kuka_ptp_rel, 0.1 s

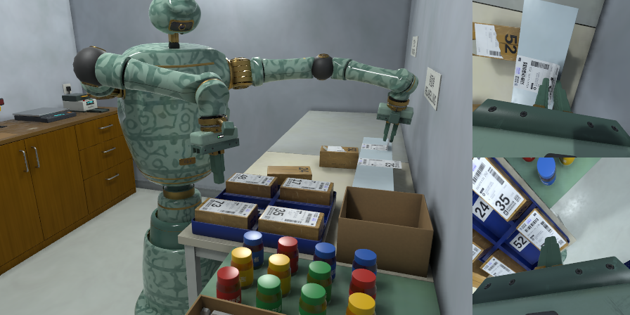R joints 112 12 -110 79 128 -86 -107, 556 -36 162, 9 3 -100, 26 -97 -1, 0. L joints 114 72 -122 51 132 -110 147, 397 684 138, -23 6 -97, 71 70 -13, 11. Torso joints 291. Base. Camera 1342 -334 475, -87 38 -30, 41 91 -2

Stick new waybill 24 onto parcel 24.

R: GRIP(0.2)
